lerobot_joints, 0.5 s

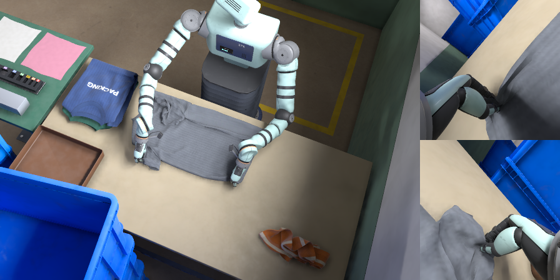R joints 61 31 -35 55 55 -67 45, 696 -228 816, 0 0 -100, 100 0 0, 0, tips 12 29 105, 18 41 105, 5 42 106. L joints 44 26 -17 81 45 -86 49, 627 221 813, 0 0 -100, -100 0 0, 0, tips 12 -29 104, 18 -41 105, 2 -40 104. Torso joints 225. Base. Camera 1420 324 2671, -45 -14 -88, -37 93 5
{"right_j1.pos": 61.1, "right_j2.pos": 31.4, "right_j3.pos": -35.3, "right_j4.pos": 54.8, "right_j5.pos": 54.8, "right_j6.pos": -67.1, "right_j7.pos": 44.9, "right_grip.pos": 0, "right_thumb_x.pos": 11.9, "right_thumb_y.pos": 29.5, "right_thumb_z.pos": 105.4, "right_index_x.pos": 18.3, "right_index_y.pos": 41.1, "right_index_z.pos": 105.2, "right_middle_x.pos": 4.6, "right_middle_y.pos": 42.0, "right_middle_z.pos": 106.0, "left_j1.pos": 43.6, "left_j2.pos": 26.4, "left_j3.pos": -17.2, "left_j4.pos": 80.8, "left_j5.pos": 45.2, "left_j6.pos": -85.6, "left_j7.pos": 49.4, "left_grip.pos": 0, "left_thumb_x.pos": 12.0, "left_thumb_y.pos": -28.8, "left_thumb_z.pos": 104.4, "left_index_x.pos": 17.5, "left_index_y.pos": -40.9, "left_index_z.pos": 105.1, "left_middle_x.pos": 2.0, "left_middle_y.pos": -39.8, "left_middle_z.pos": 104.1, "t1.pos": 224.6, "forward.pos": 0.0, "left.pos": 0.0, "turn_left.pos": 0.0}

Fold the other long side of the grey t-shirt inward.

{"right_j1.pos": 62.2, "right_j2.pos": 31.0, "right_j3.pos": -35.2, "right_j4.pos": 53.0, "right_j5.pos": 55.1, "right_j6.pos": -66.7, "right_j7.pos": 43.9, "right_grip.pos": 0, "right_thumb_x.pos": 16.8, "right_thumb_y.pos": 63.4, "right_thumb_z.pos": 88.5, "right_index_x.pos": 15.0, "right_index_y.pos": 21.5, "right_index_z.pos": 94.3, "right_middle_x.pos": 4.3, "right_middle_y.pos": 30.6, "right_middle_z.pos": 98.8, "left_j1.pos": 43.4, "left_j2.pos": 26.4, "left_j3.pos": -17.0, "left_j4.pos": 81.3, "left_j5.pos": 45.0, "left_j6.pos": -86.1, "left_j7.pos": 50.0, "left_grip.pos": 0, "left_thumb_x.pos": 16.1, "left_thumb_y.pos": -59.7, "left_thumb_z.pos": 89.3, "left_index_x.pos": 15.3, "left_index_y.pos": -20.7, "left_index_z.pos": 94.0, "left_middle_x.pos": 4.3, "left_middle_y.pos": -32.5, "left_middle_z.pos": 100.1, "t1.pos": 224.2, "forward.pos": 0.2, "left.pos": -0.1, "turn_left.pos": 0.0}
